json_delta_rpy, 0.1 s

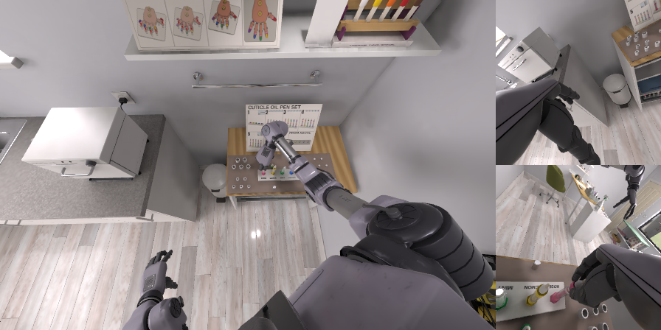R 419 -332 141, 1 0 -100, -35 94 0, 10, tips 15 35 124, 22 60 125, 5 60 125, -12 42 56, -28 39 51. L 301 260 230, 0 0 -100, -97 26 0, 96, tips 15 12 123, 26 -105 124, 5 -106 125, -16 -106 122, -40 -102 103. Base. Camera 206 -37 960, 31 -25 -92, -63 -78 0

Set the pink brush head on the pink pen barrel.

{"right": {"grip": 0.00}}
